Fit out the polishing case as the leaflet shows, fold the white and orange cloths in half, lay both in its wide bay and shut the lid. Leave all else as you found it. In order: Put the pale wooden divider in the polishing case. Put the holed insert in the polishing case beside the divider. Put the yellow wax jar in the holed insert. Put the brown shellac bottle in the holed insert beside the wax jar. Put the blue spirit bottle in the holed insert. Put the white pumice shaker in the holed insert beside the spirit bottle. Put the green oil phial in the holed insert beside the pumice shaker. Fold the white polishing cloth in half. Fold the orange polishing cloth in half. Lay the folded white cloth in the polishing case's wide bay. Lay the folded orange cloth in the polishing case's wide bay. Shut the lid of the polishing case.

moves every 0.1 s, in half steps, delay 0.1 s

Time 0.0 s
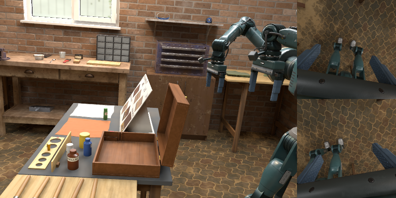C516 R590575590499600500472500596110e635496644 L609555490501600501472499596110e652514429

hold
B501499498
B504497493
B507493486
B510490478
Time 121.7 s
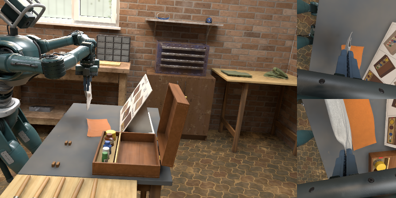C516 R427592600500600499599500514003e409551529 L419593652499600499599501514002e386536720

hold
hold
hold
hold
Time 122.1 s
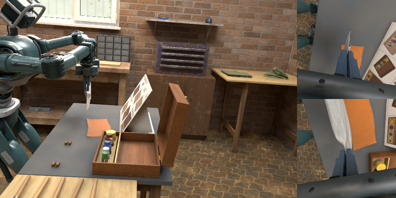C516 R427592600500600499599500514003e409551529 L419593652499600499599501514002e386536720

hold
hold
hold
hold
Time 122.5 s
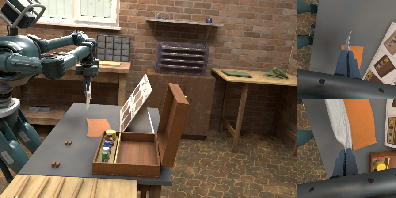C516 R427592600500600499599500514003e409551529 L419593652499600499599501514002e386536720

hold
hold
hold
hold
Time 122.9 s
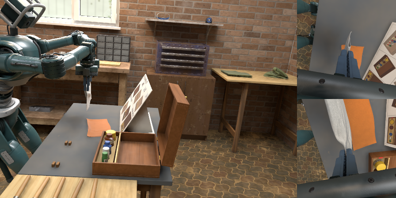C516 R427592600500600499599500514003e409551529 L419593652499600499599501514002e386536720

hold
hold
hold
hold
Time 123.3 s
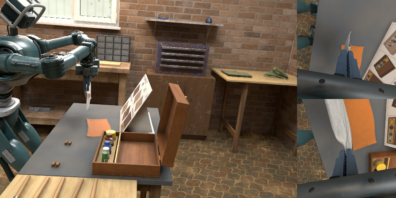C516 R427592600500600499599500514003e409551529 L419593652499600499599501514002e386536720

B501498499
B502494496
B504489492
R501500498 B507484488
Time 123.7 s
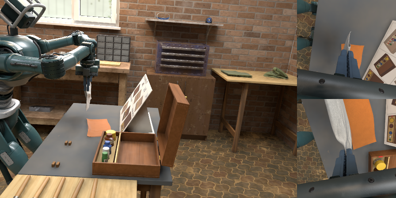C516 R428592597500600499599500513003e409551525 L420592649499600499599501513002e388536717

B509479485
B510475482
B511471480
B512468478
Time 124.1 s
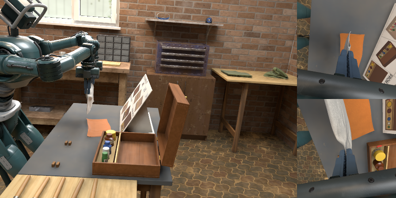C516 R433592578500600499600500507003e409551511 L429592630499600499600501506002e399536703

B513466476
B513465475
B513464474
B514464474
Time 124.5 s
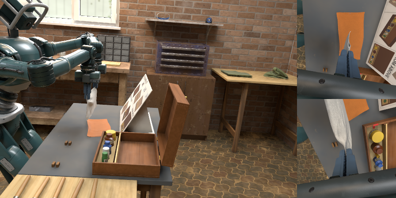C516 R437592554500600499600500499003e409551489 L437593607499600499600501499002e413536682

B514465475
B513468477
B511470478
B510473480
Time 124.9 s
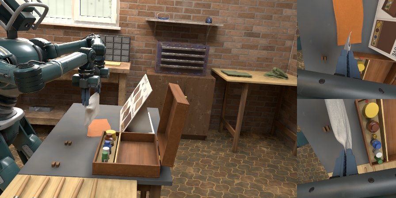C516 R440592533500600499600500492003e406551469 L443593585499600500600501491002e425536660

B509477483
B508481486
B506486490
B504490494
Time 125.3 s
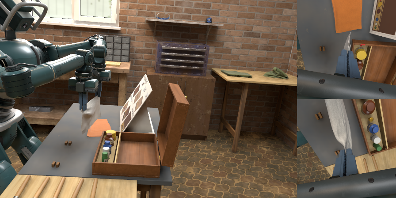C516 R441592520500600500599500488003e404551457 L446593572499600500599501488002e431536647

hold
hold
hold
hold
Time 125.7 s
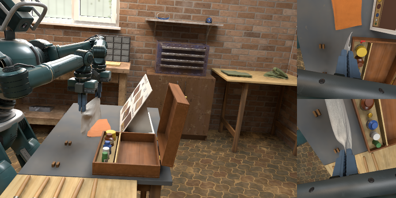C516 R441592520500600499599500488003e404551456 L446593572499600499599501488002e432536646

hold
hold
hold
hold
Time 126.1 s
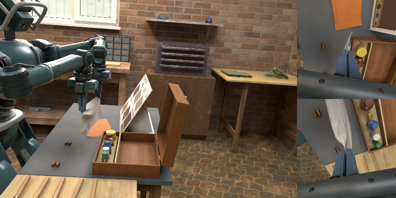C516 R441592520500600499599500488003e404551456 L446593572499600499599501487002e432536646

hold
R512498482500496500500 L504498483500496500500
R527498463500490500500 L510498463500492500500
R543498447501486498500 L519498446501486498500
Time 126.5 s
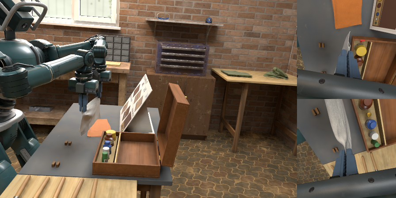C516 R443592516499600499600500491003e403551454 L447592568499600500600501491002e433536642

R558496438501484496500 L532496437501484496500
R577496441499486490500 L550498442499486490500
R592500455498488484500 L570500455500488486500
R601502474499492480500 L589502475499492483500
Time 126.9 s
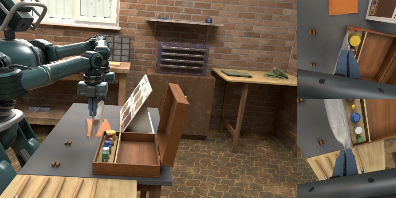C516 R463591503507600500600493503003e402551454 L461592555507600501600493502002e436535628

R608504490499496476500 L602502491498496477500
R610504501500500474500 L608504500499500473500
R609504505502500472500 L610506504502500472500
R609508505500500471500 L608510504502500472500
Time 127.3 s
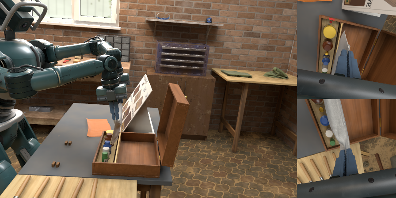C516 R486592503526597501597474504003e409552461 L484593555525597501597475504002e436537622

R604514506499500473500 L602514505500500474500
R588524505499500476500 L588522505499502476500
R572534504501500477500 L572534504500502478500
R562544505502500479500 L561542502502500479500
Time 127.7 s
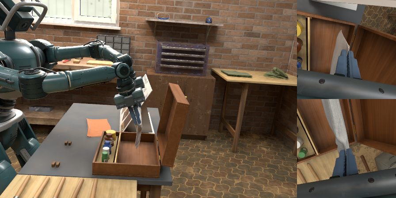C516 R504598503542591501591458504003e414556469 L502599555541591501591459503002e437542617

R554550505500500481500 L554550502500500481500
R545556504501500484500 L545556501501500484500
R537560505502500487500 L537560503501500488500
R514562504502500501500 L514562500499500502500
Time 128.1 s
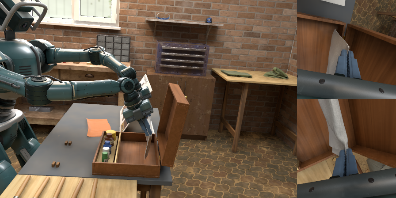C516 R513611504550587501587450503003e416563474 L511612556549587502587451503002e438550613

R489564502499500516500 L490564501499500516500
R473564501500500526500 L471564500500500526500
R464560500499500531500 L462560499499500531500
R457556500499500531500 L458556498499500531500
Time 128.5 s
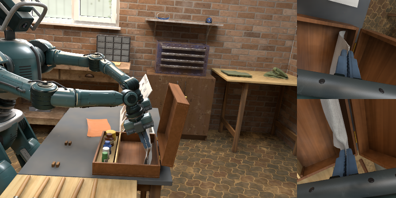C516 R507625504531595501595469504003e418567480 L505626555531595501595469504002e437558610

R457550500498500528500 L455550499498500528500
R456542497498500525500 L455542499499500523500
R453538498499500523500 L455538499500500522500
R452536500500500522500 L453538498499500523500
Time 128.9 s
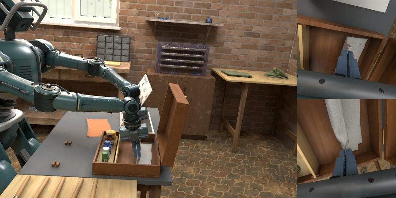C516 R497634503513599500599487504003e418570482 L495635555513599500599487504002e437563608

R455536499500500522500 L453536498499500523500
R460532500500502519500 L460532500500500519500
R467526500499500516500 L467526500500500514500
R479514498501500510500 L481514500501500510500
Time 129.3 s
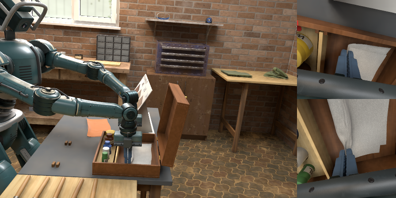C516 R489640503501600499600499504003e418573482 L487641555501600500600499504002e436568608

R493504500 L493504500
hold
hold
R502500501500500500519 L502500501500500500520
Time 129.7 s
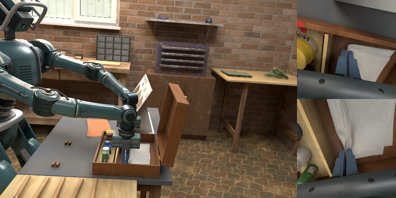C516 R488641503500600500600500503003e417574482 L486642555499600500600501504002e436568608

hold
hold
hold
hold
